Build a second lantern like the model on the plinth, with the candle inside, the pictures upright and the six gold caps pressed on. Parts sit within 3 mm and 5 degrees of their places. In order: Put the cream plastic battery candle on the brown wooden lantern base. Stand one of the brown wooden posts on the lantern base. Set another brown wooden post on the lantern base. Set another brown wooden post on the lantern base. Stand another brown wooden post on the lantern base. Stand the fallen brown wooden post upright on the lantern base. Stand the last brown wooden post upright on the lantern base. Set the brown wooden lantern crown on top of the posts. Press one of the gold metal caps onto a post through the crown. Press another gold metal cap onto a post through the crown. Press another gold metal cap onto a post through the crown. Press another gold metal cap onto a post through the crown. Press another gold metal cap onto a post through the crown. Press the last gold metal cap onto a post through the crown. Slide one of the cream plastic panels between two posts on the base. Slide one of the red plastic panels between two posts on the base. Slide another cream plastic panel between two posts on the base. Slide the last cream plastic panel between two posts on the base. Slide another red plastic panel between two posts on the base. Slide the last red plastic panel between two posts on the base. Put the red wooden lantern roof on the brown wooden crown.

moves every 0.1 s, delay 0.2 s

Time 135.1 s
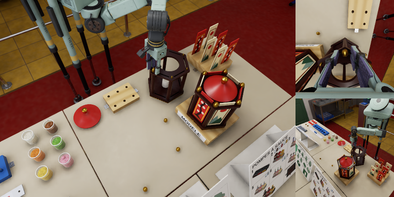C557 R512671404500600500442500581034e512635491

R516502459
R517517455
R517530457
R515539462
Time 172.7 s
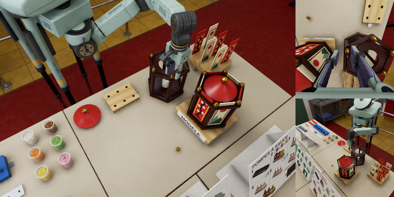C557 R533665390500600500438500578034e501629470

R504521463500480499500e514512470
R504525463499480500500
R504526462499481500500
R504527463500481499500
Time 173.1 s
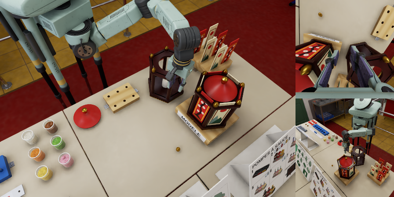C557 R535671375500600500419500559034e506631457

R504528463500481499500
R505530463499480499500
R505530463499481499500
R504529463499481500500
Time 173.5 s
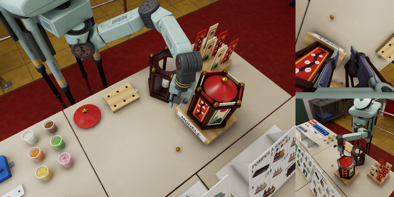C557 R537682359500600501406500534034e509634444

R504529463499481500500
R504530463500481499500
R504530462500481499500
R504530464499481499500
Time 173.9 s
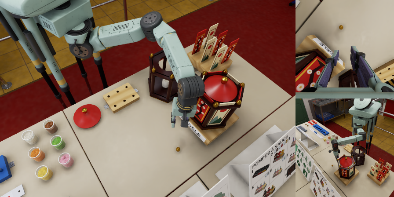C557 R538694344499600500400499506034e511640429

R504531469499483499500
R503531479499489499500
R502527491
R501516498499499500500
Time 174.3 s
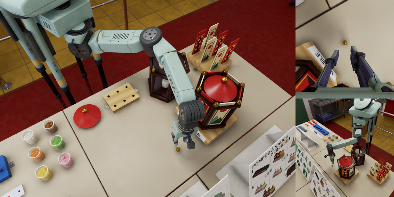C557 R540707329500600500402500480034e510647414

hold
hold
hold
hold
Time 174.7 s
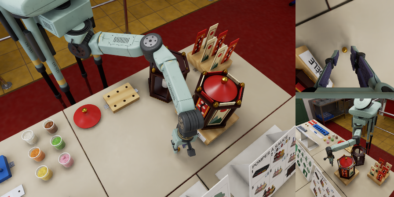C557 R540714326500600500403500476034e510651412

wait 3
Re498494500
Re496487498
Re494482496
Re492480495
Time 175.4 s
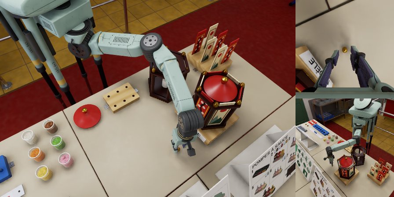C557 R540714326500600500403500476034e510650412

Re492482495
hold
hold
hold
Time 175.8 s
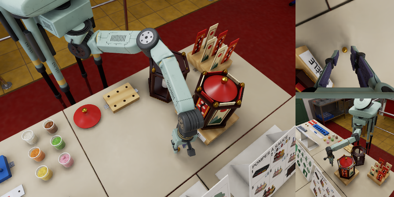C557 R540714326500600500403500476034e507642410

R501508501
R501516502
R500522502
R500520501
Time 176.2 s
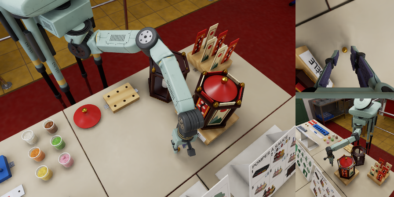C557 R540715326500600500403500476034e507642410

R500512500
hold
R500500500
hold
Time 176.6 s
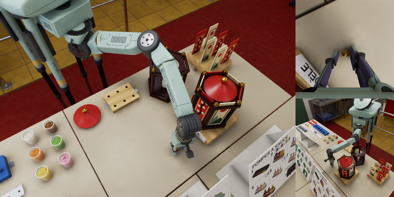C557 R541723327500600500403500476034e508645410

hold
hold
hold
hold
R500500500500500500466
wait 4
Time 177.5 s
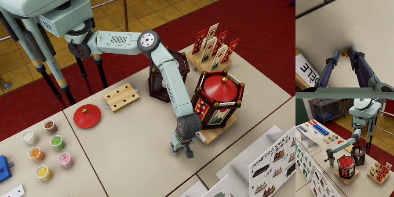C557 R541723327500600500403500476028e508645410

hold
hold
hold
R500494500
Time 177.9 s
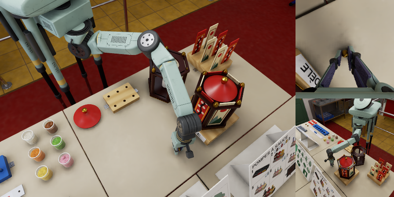C557 R541723327500600500403500476017e508645410

R500483501
R499470509500498500500
R497462522500496500500e502481527
R495461534500494500500e508489540
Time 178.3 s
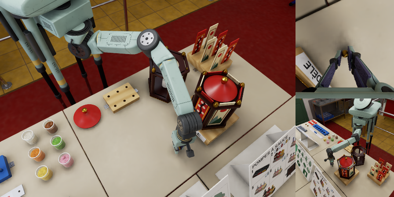C557 R541718327500600500403500476017e508644410

R496463540500493500500e510498546
R496463543501492501500e508501546
R495464543501492501500e505501543
R495463544501492501500e502499542
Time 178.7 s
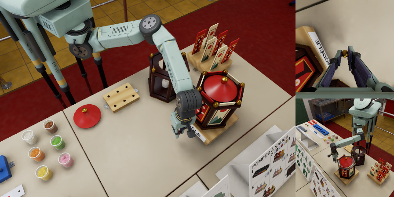C557 R539702341501600499406501467017e510639426

R495464543501492501500
R495465542501492501500
R495463543501492501500
R495464543501492501500e490489535
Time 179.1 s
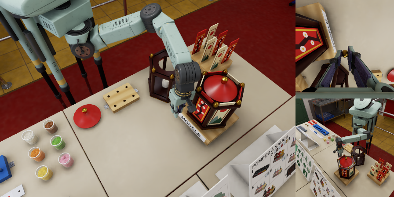C557 R537687359501600499410501457017e510637443

R496464543501492501500e492497533
R499466544500492501500
R503468546500491501500
R511474547501491501500
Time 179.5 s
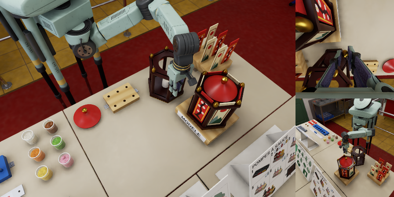C557 R535672377501600500415501447017e506632459

R521483545501491501500
R530492543501491500500
R535500541500492500500
R530509532500494500500
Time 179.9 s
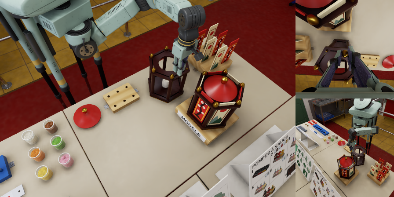C557 R541663396500600500423500436017e500629471

R517519518500496500500
R506520506
hold
R500502500
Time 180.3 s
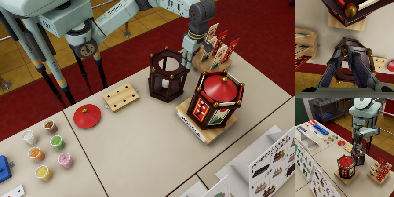C557 R551668407500600500428499430017e500632476

hold
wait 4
R500505500
R501510500
R501514500
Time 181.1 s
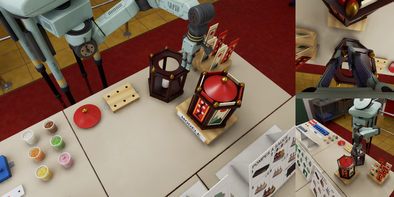C557 R551669407500600500428500430017e500633477

R500514500
R500512500
R500510500
R501511500
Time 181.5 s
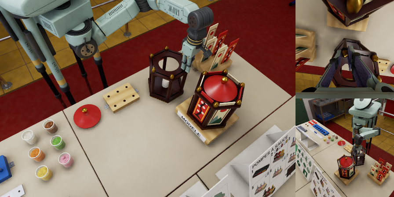C557 R551674407500600500428500430017e500635478

R501509500
R500502500
R500495500
R500494500
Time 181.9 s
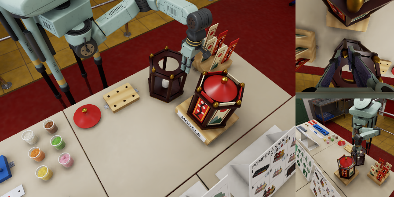C557 R551675407501600500428501430017e500635479

hold
hold
R500497500
hold
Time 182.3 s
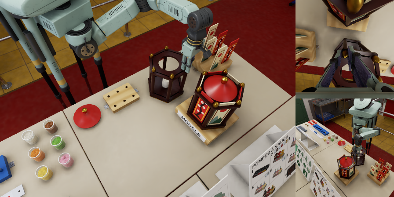C557 R551674407500600500428500430017e500635478

hold
hold
hold
hold
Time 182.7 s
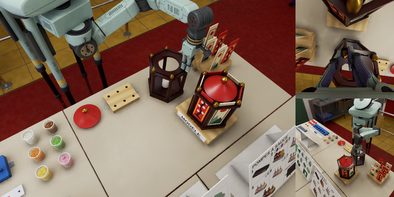C557 R551673407500600500428500430017e500635478

R500494500
R500488500
R500489500
R500496500
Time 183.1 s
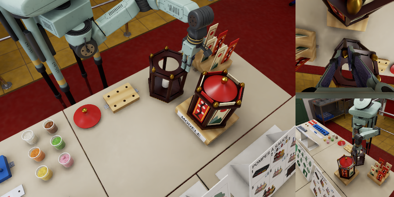C557 R551671407500600500428500430017e500634478

R500504500
R500509500
R500511500
R500510500
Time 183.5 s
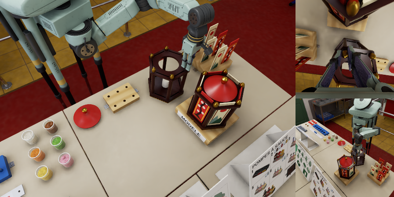C557 R551671407500600500428500430017e500633478

R500506500
hold
hold
R500500500500500500512
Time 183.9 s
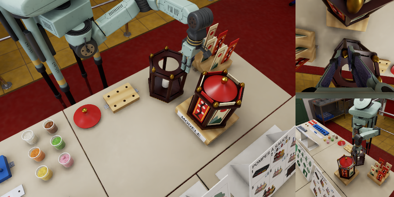C557 R551674407500600500428500430017e500635478

hold
hold
hold
hold
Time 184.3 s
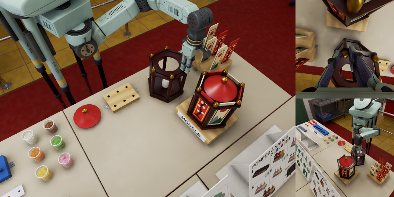C557 R551674407500600500428500430028e500635478

hold
hold
R499499501
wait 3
R500500500500500500471
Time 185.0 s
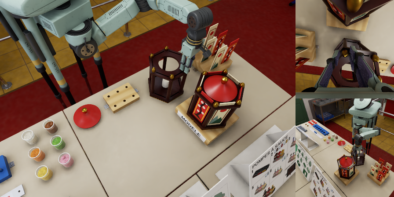C557 R551674407500600500428500430029e500635479

hold
hold
hold
hold
hold
